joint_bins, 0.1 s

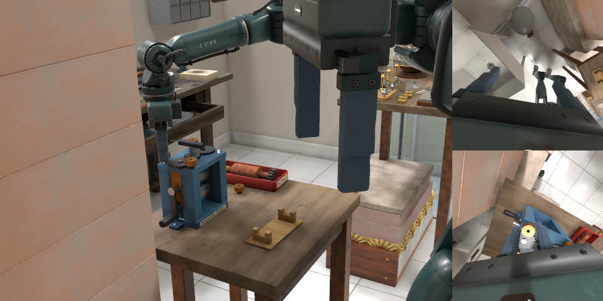R joints 92 37 -103 56 -82 81 -162, 599 -319 164, 0 1 -100, 2 -100 -1, 33. L joints -27 132 33 84 126 -93 17, 455 382 414, 0 0 -100, 0 -100 0, 110. Torso joints 419. Base. Camera 577 769 561, -10 -93 -35, -99 12 -4

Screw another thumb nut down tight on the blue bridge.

128 128 128 128 128 128 127 77 128 128 128 128 128 128 128 255 128 128 128 128
